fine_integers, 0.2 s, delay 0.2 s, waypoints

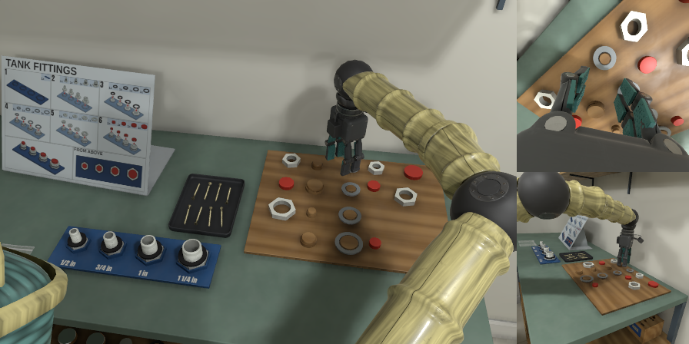R 906 -334 68, -1 0 -100, -82 -57 0, 55. Base. Camera -39 -262 869, 73 11 -67, 14 -99 -1
90648,-33399,6768,27828,-14560,-126,5502,0,0,0

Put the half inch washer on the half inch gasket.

93434,-36089,5195,27817,-14652,-12,5502,51,0,-4
